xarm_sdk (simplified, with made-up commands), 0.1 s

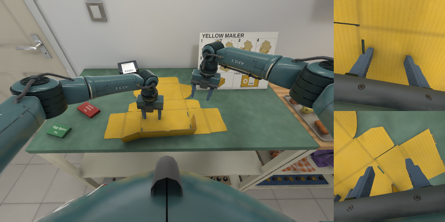R 589 -157 93, 0 4 -100, -29 -96 -3, 60. L 530 70 15, 0 0 -100, -5 -100 0, 60. Base. Head 0 48. Camera 105 0 523, 67 0 -74, 0 -100 0
right.set_servo_cartesian([589.0, -156.7, 93.3, -178.0, 0.8, -16.8])
right.set_gripper_position(462)
left.set_servo_cartesian([529.9, 70.4, 14.8, -180.0, 0.2, -3.1])
left.set_gripper_position(460)
base.move(0.0, 0.0, 0.0)
head.move(0.0, 48.0)

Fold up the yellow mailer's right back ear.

right.set_servo_cartesian([618.7, -152.8, 63.6, -176.4, 0.0, -3.4])
left.set_servo_cartesian([529.9, 70.5, 0.8, -180.1, 0.5, -3.7])
base.move(0.1, 0.1, 0.0)
head.move(-0.1, 47.8)
